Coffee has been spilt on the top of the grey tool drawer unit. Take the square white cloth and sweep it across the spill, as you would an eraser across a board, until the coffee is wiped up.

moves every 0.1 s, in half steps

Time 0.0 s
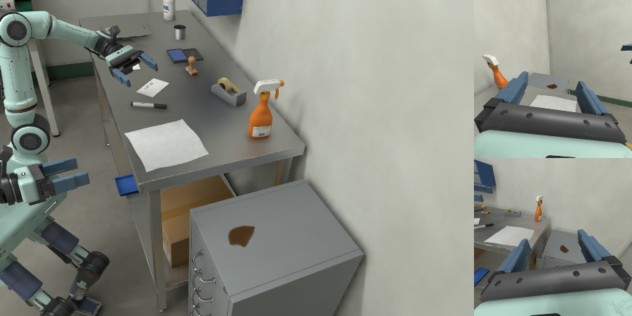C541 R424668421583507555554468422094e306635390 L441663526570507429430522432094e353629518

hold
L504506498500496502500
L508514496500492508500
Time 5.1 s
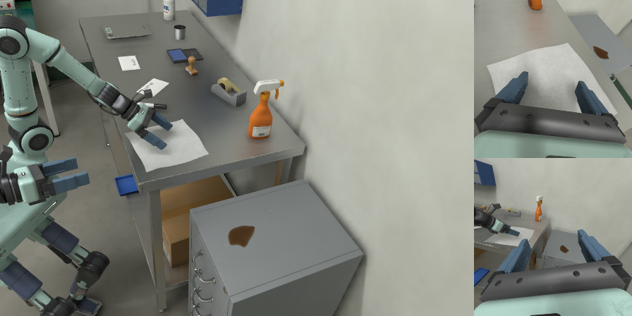C541 R424668421583507555554468422094e306635390 L461714515578562495493501400094e362627500

hold
L500502500
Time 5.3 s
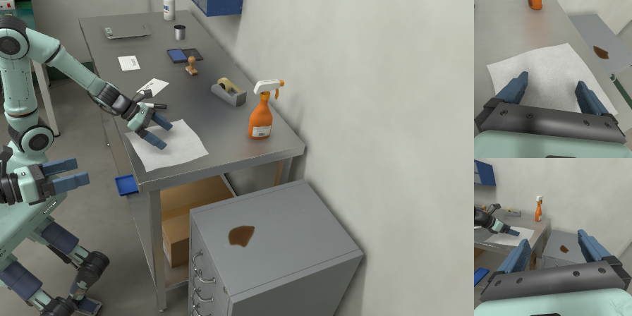C541 R424668421583507555554468422094e306635390 L460714515578562495494501400094e362627500

L500502500498500500500
L500504500498500498500
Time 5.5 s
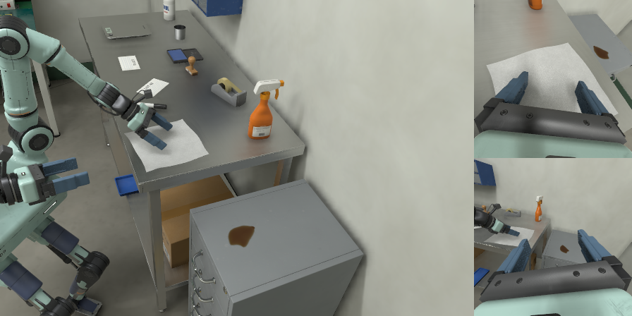C541 R424668421583507555554468422094e306635390 L460714515578562495494501400094e362627500

hold
hold
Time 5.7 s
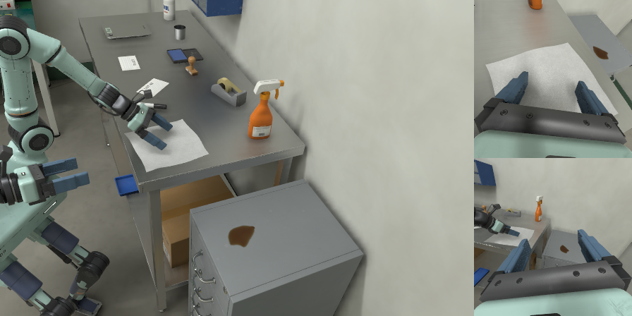C541 R424668421583507555554468422094e306635390 L460715515579561495494500400094e363627500

L500502500
L500504500
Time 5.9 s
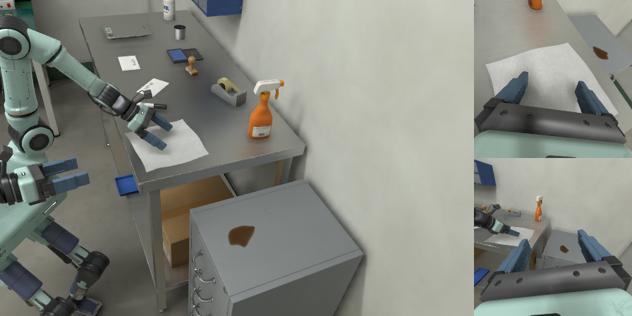C541 R424668421583507555554468422094e306635390 L460715515579561495494500400094e363627500

hold
hold
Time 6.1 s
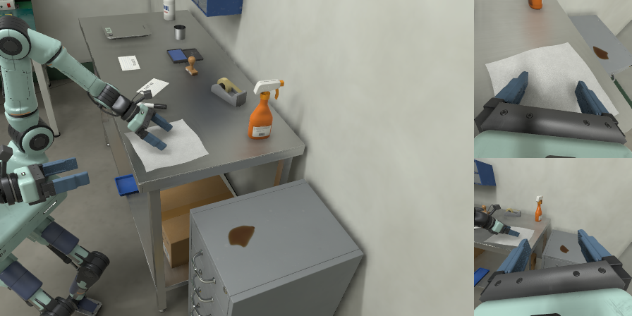C541 R424668421583507555554468422094e306635390 L460715515579561495494500400094e363627500

hold
hold
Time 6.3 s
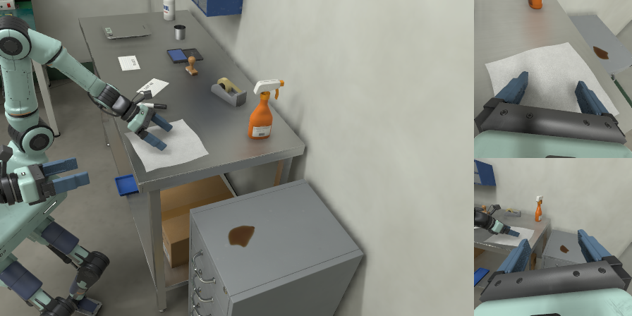C541 R424668421583507555554468422094e306635390 L460715515579561495494500400094e363627500

hold
L500502500500500502500
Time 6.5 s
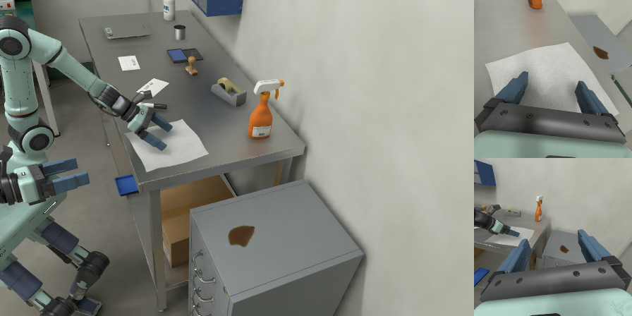C541 R424668421583507555554468422094e306635390 L460715515579561495494500400094e363627500

L500504500
hold
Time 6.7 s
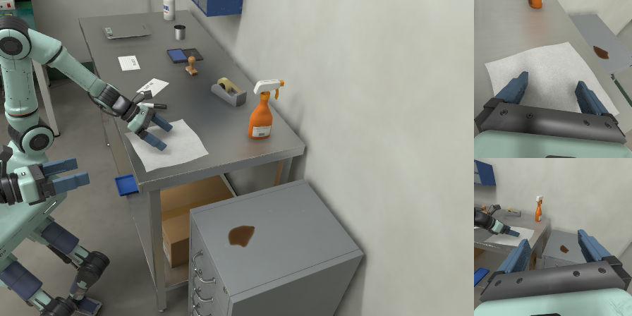C541 R424668421583507555554468422094e306635390 L460716515579562495494500400094e363627500

L500504500
hold
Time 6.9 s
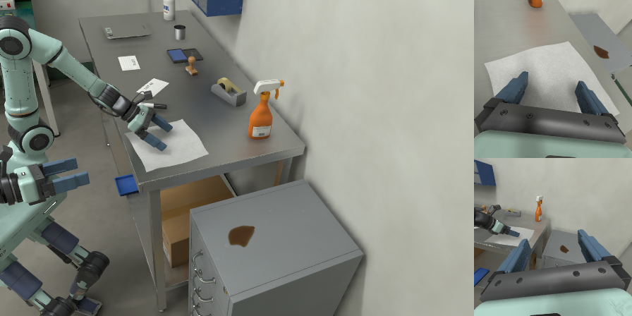C541 R424668421583507555554468422094e306635390 L460716515578562495494500400094e363627500

L500504500
hold
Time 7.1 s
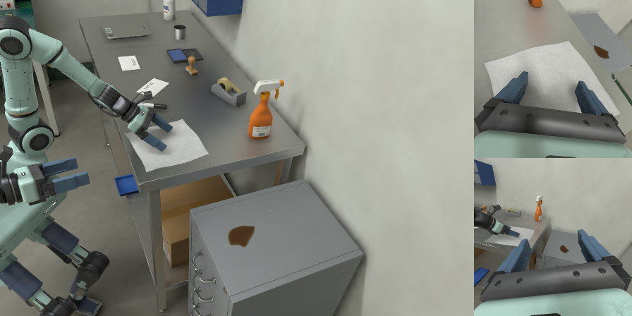C541 R424668421583507555554468422094e306635390 L460716515578562495494500400094e364627500

hold
hold
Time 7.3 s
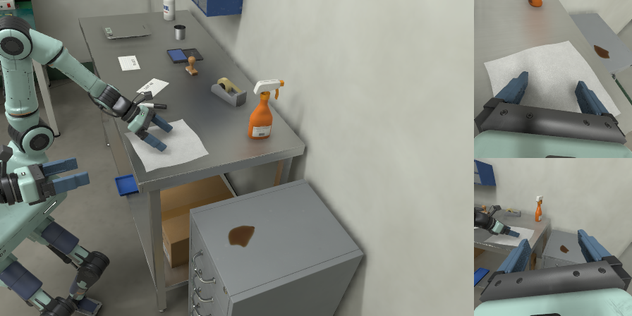C541 R424668421583507555554468422094e306635390 L460716515578562495494500400094e364628500

hold
hold
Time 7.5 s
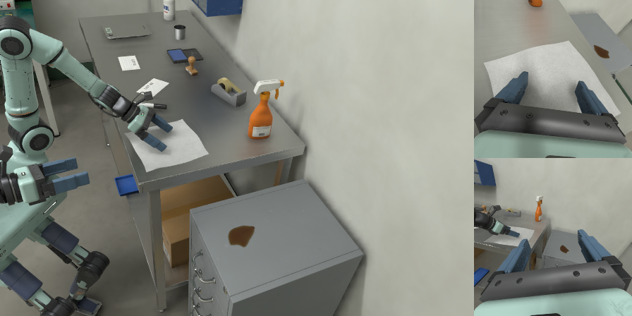C541 R424668421583507555554468422094e306635390 L460716515578562495494500400094e364628500

L500502500
L500504500
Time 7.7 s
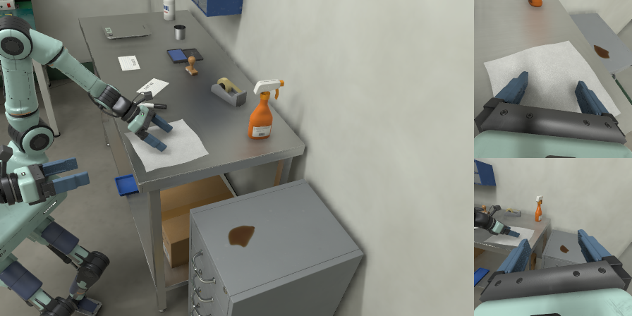C541 R424668421583507555554468422094e306635390 L460716515578562495494500400094e364628500

hold
L500504500
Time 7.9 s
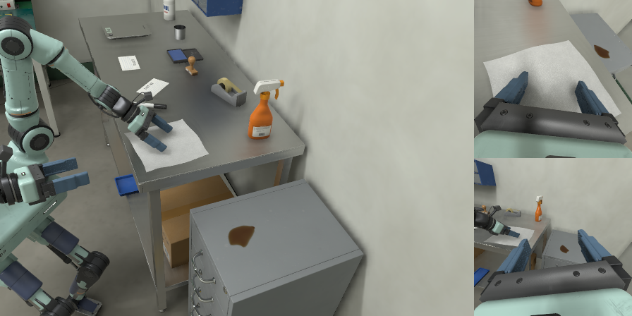C541 R424668421583507555554468422094e306635390 L460717515578562495494500400094e364628500

hold
hold
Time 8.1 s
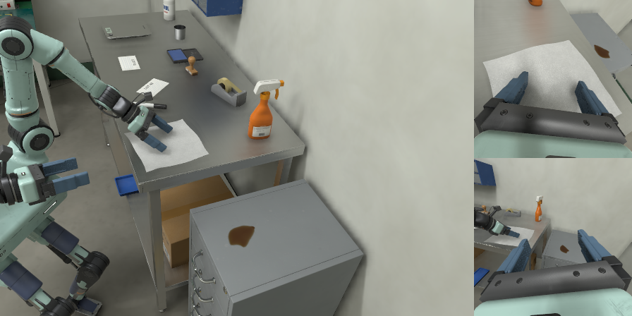C541 R424668421583507555554468422094e306635390 L460717515578562495494500400094e365628500

hold
L500502500
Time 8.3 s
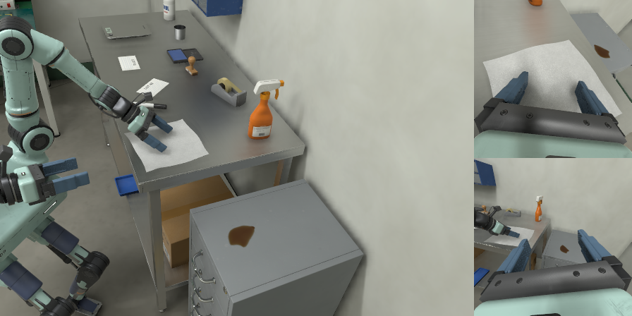C541 R424668421583507555554468422094e306635390 L460717515578562495494500400094e365628500

L500502500502500498500
L500504500
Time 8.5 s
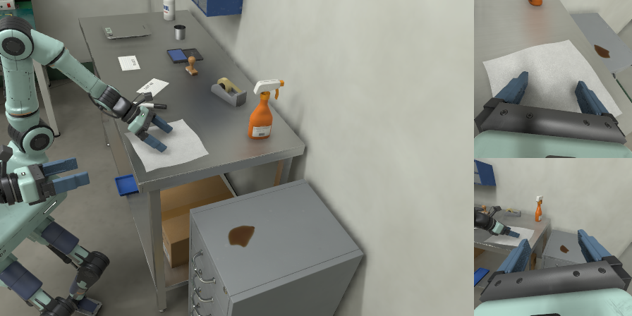C541 R424668421583507555554468422094e306635390 L460717515579562495494500400094e365628500

hold
hold
